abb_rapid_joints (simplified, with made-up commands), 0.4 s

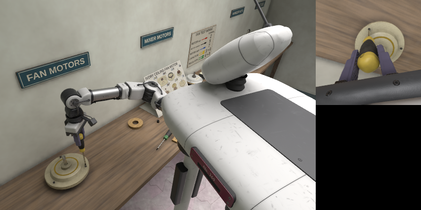R joints -5 99 -80 94 -81 99 -137, 557 423 232, 1 0 -100, -85 53 0, 33. Torso joints 648. Base. Camera -200 433 919, 73 -38 -57, -43 -90 5
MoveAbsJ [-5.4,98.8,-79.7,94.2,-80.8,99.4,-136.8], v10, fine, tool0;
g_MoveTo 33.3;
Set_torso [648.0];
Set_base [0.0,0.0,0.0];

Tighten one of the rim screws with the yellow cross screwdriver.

MoveAbsJ [-5.3,98.5,-80.6,94.9,-81.2,98.4,-130.0], v20, fine, tool0;
g_MoveTo 23.6;
